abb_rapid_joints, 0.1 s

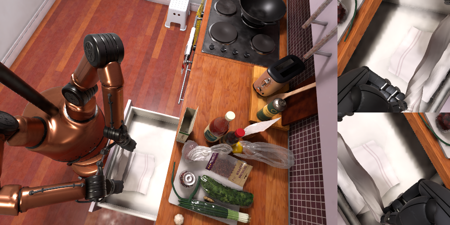R joints -8 58 36 92 -56 54 16, 431 95 918, -28 -37 -89, 51 72 -46, 0, tips 10 30 106, 15 42 105, 2 42 106, -11 39 102. L joints 34 13 29 141 -64 34 85, 305 218 918, -39 -27 -88, -72 -51 47, 0, tips 12 -30 104, 17 -43 106, 4 -41 106, -10 -39 102. Torso joints 100. Camera 549 261 1833, -29 24 -93, 52 85 6
T_ROB_R: MoveAbsJ [-8.1,57.8,35.5,91.8,-56.1,54.4,15.8], vmax, fine, tool0;
T_ROB_R: g_MoveTo 0.0;
T_ROB_R: Set_thumb [10.2,30.2,105.9];
T_ROB_R: Set_index [14.6,41.7,105.1];
T_ROB_R: Set_middle [2.3,41.7,105.9];
T_ROB_R: Set_ring [-10.8,38.5,101.8];
T_ROB_L: MoveAbsJ [34.1,12.9,29.2,141.5,-64.4,34.3,85.0], vmax, fine, tool0;
T_ROB_L: g_MoveTo 0.0;
T_ROB_L: Set_thumb [12.4,-30.2,104.2];
T_ROB_L: Set_index [17.4,-42.7,105.5];
T_ROB_L: Set_middle [3.6,-41.0,105.5];
T_ROB_L: Set_ring [-10.2,-38.5,101.9];
Set_torso [99.6];

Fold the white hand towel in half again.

T_ROB_R: MoveAbsJ [-7.9,62.1,35.0,89.3,-61.1,49.4,17.5], vmax, fine, tool0;
T_ROB_R: Set_thumb [14.7,54.9,96.7];
T_ROB_R: Set_index [16.7,29.4,100.2];
T_ROB_R: Set_middle [4.4,34.8,102.3];
T_ROB_R: Set_ring [-10.8,39.2,102.1];
T_ROB_L: MoveAbsJ [32.7,18.0,24.2,140.8,-81.8,32.5,98.2], vmax, fine, tool0;
T_ROB_L: Set_thumb [14.4,-47.1,97.6];
T_ROB_L: Set_index [16.5,-30.2,100.0];
T_ROB_L: Set_middle [4.0,-36.3,102.8];
T_ROB_L: Set_ring [-10.2,-38.5,102.0];
